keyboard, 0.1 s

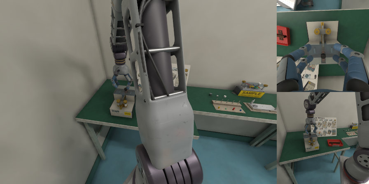R -103 378 581, 0 100 0, -98 0 18, 59, tips 18 -38 147, 18 37 147, -18 37 147, -18 -37 147. Base. Head -50 37. Camera 1388, 0 60 80, 100 0 0

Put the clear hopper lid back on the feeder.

> a1 r2 s8
